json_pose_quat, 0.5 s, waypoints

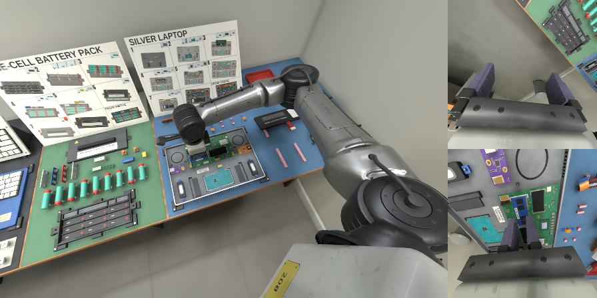R 461 -194 67, 0 0 -100, 87 -50 0, 16. L 511 403 334, 0 0 -100, 0 -100 0, 94. Base. Head -48 62. Camera 203 -48 612, 31 -35 -88, -74 -67 0
{"right": {"position": [0.461, -0.194, 0.067], "rotation": [0.001, 0.865, 0.502, -0.001], "gripper": 0.016}, "left": {"position": [0.511, 0.403, 0.334], "rotation": [0.000, 1.000, 0.000, 0.000], "gripper": 0.094}, "base": [0.000, 0.000, 0.000], "head": [-0.838, 1.081]}

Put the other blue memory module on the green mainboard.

{"right": {"position": [0.462, -0.194, 0.067], "rotation": [0.002, 0.863, 0.506, -0.001]}, "base": [-0.028, -0.047, 0.000], "head": [-0.837, 1.081]}
